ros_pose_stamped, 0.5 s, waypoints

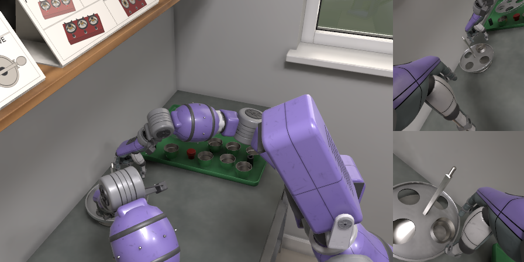R 604 -405 98, 0 -1 -100, 96 -28 1, 42, tips 15 8 125, 15 85 125, 6 44 74, -10 40 65. L 580 -74 226, 1 0 -100, -50 86 -1, 66, tips 15 9 124, 15 -101 125, 6 -44 74, -10 -40 66. Base. Camera 406 614 952, -1 -82 -57, -100 1 0
right_pose: {position: {x: 0.6039, y: -0.4054, z: 0.0976}, orientation: {x: 0.801, y: 0.598, z: 0.000, w: 0.004}}
right_gripper: {position: 0.0418}
right_thumb: {thumb_x: 0.0150, thumb_y: 0.0077, thumb_z: 0.1246}
right_index: {index_x: 0.0147, index_y: 0.0854, index_z: 0.1254}
right_middle: {middle_x: 0.0062, middle_y: 0.0435, middle_z: 0.0738}
right_ring: {ring_x: -0.0099, ring_y: 0.0397, ring_z: 0.0654}
left_pose: {position: {x: 0.5804, y: -0.0736, z: 0.2259}, orientation: {x: -0.261, y: 0.965, z: -0.002, w: 0.002}}
left_gripper: {position: 0.0660}
left_thumb: {thumb_x: 0.0151, thumb_y: 0.0088, thumb_z: 0.1241}
left_index: {index_x: 0.0154, index_y: -0.1008, index_z: 0.1253}
left_middle: {middle_x: 0.0060, middle_y: -0.0436, middle_z: 0.0741}
left_ring: {ring_x: -0.0102, ring_y: -0.0403, ring_z: 0.0662}
base: {forward: 0.0000, left: 0.0000, turn_left: 0.000}

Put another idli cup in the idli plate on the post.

right_pose: {position: {x: 0.4772, y: -0.5470, z: 0.1003}, orientation: {x: 0.877, y: 0.479, z: -0.028, w: 0.009}}
right_gripper: {position: 0.0425}
right_thumb: {thumb_x: 0.0151, thumb_y: 0.0068, thumb_z: 0.1246}
right_index: {index_x: 0.0147, index_y: 0.0859, index_z: 0.1254}
right_middle: {middle_x: 0.0062, middle_y: 0.0437, middle_z: 0.0733}
right_ring: {ring_x: -0.0099, ring_y: 0.0397, ring_z: 0.0656}
left_pose: {position: {x: 0.5801, y: -0.0739, z: 0.2260}, orientation: {x: -0.261, y: 0.965, z: -0.002, w: 0.002}}
left_thumb: {thumb_x: 0.0149, thumb_y: 0.0081, thumb_z: 0.1239}
left_index: {index_x: 0.0154, index_y: -0.1024, index_z: 0.1255}
left_middle: {middle_x: 0.0060, middle_y: -0.0436, middle_z: 0.0737}
left_ring: {ring_x: -0.0102, ring_y: -0.0403, ring_z: 0.0663}
